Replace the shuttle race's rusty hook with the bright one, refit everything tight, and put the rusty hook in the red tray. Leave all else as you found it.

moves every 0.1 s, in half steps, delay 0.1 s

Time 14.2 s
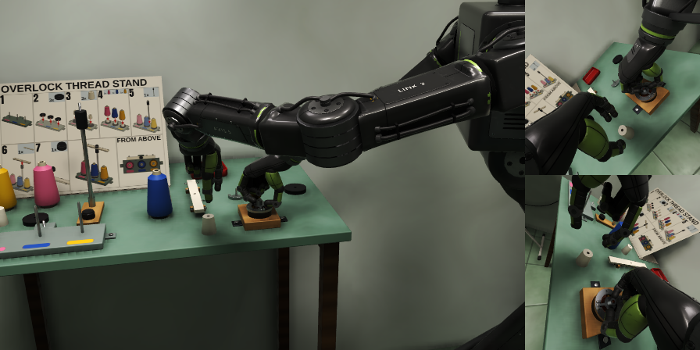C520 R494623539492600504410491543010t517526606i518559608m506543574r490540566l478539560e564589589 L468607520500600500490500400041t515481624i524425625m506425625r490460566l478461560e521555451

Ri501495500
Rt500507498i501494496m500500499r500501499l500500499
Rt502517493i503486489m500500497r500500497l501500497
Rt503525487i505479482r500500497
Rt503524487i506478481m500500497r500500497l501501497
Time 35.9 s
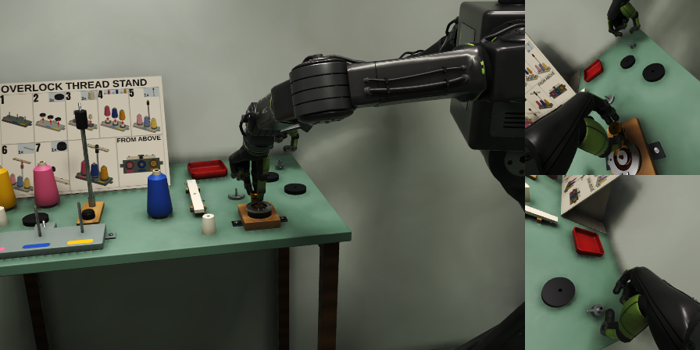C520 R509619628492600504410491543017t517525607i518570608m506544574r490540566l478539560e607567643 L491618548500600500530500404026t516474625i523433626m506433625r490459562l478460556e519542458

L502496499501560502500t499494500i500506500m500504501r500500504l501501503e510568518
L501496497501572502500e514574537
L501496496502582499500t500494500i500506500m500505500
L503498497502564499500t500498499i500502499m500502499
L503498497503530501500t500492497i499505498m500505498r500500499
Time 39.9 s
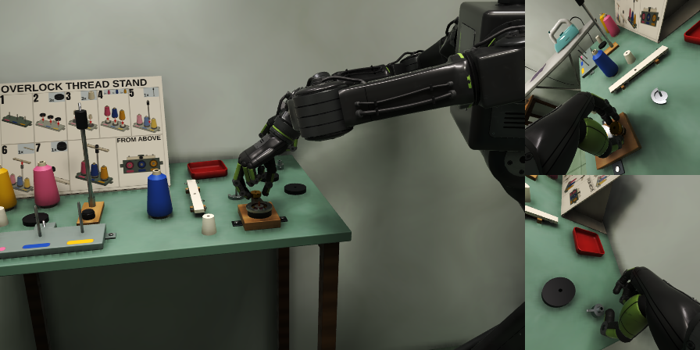C520 R509619628492600504410491543017t517525607i518570608m506544574r490540566l478539560e607567643 L491618548500600499600500508026t515474625i525433626m506433625r490459559l478459553e521553475

L501496497502610499500r500500502l501502503e492472425
L501496497502604499500r500500502l501501503e494462443
L499496498502584499500r500500502e495462472
L500496500502566499500m501500500r500500502
L502496499501560497500
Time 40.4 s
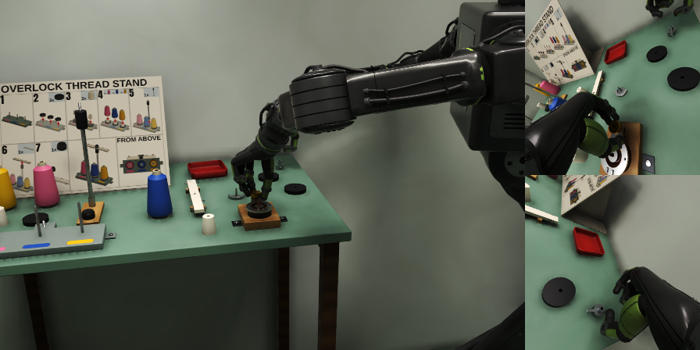C520 R509619628492600504410491543017t517525607i518570608m506544574r490540566l478539560e607567643 L491618548500600499565499424027t515474625i524432626m506432625r490459564l479461558e519545458

L499496498501558497500r500501501
L499496498502556499500m500501500
L500496500503556501500
L502496499503556501500l500500501e508556510
L502496499502562499500t500494500i500506500m500505500r500500501e513570521
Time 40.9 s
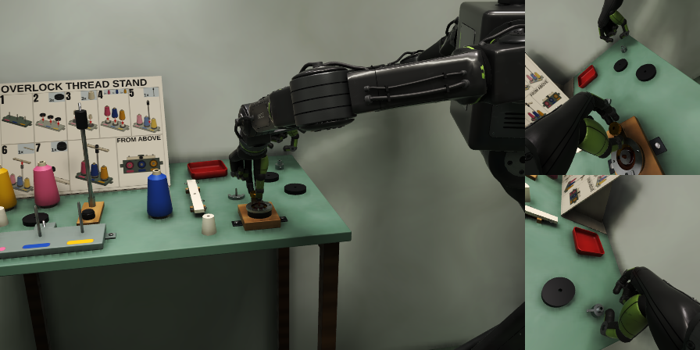C520 R509619628492600504410491543017t517525607i518570608m506544574r490540566l478539560e607567643 L491618548500600499517499402026t515474625i524433626m507433625r491460565l479461559e519545457

L501498496502576499500e516570547
L501498496503582501500t500494500i500506500m500505500
L503498497503556501500t499497499i500503499m500502499
L503498497501518502500t500491497i499505498m500505498r500499498l500499499
L503498497498472501500t500486496i499506498m499506498r500500497l501500497
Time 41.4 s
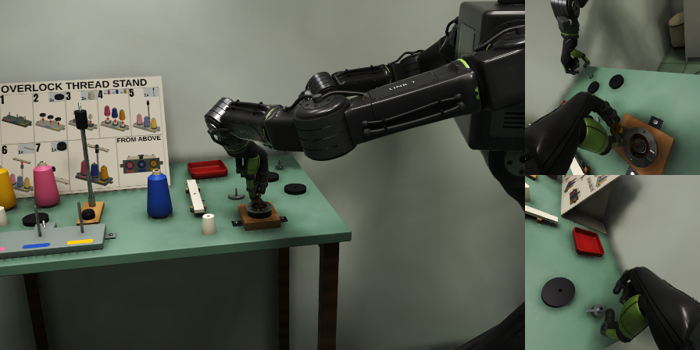C520 R509619628492600504410491543017t517525607i518570608m506544574r490540566l478539560e607567643 L491618548500600501459501409019t516471625i524438626m507437626r491460566l479461560e522558468

L503498497498436501500l501500497
L503498497498422501500r499500497l501500497
L502498499500424500500t502485496i499507498m500507497r499500497l500500497
L502500499500428500500t503484495i498508497m500509496r500500497e499490471
L501500497500430500500t503482494i498508497m500510496r500500497l500500498
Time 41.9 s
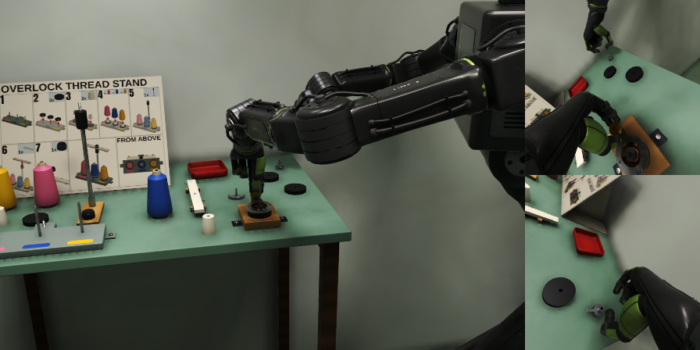C520 R509619628492600504410491543017t517525607i518570608m506544574r490540566l478539560e607567643 L491618548500600500507500400017t514469624i524438625m506436626r490460562l479461556e521556457

L503500497500428500500m500509496r500499497l500499498
L503500497500428500500l500499498
L501500497500424500500i499509497r500499498l500499498
L501498497498410501500
L501498497498396501500
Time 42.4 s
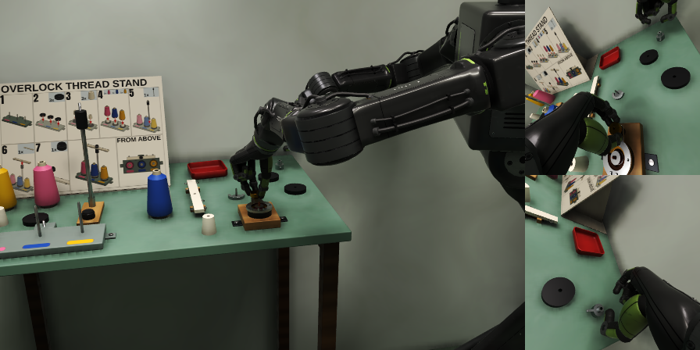C520 R509619628492600504410491543017t517525607i518570608m506544574r490540566l478539560e607567643 L491618548500600500567500426016t515469624i524438625m506436625r490459558l478460552e522557455

L502498499500390500500t503484495r500499499l500499499
L502498499500388500500e514526594
L499498498498388501500
L501498497497388499500r499499499l500499500e524510610
L501500497497388499500e522480611
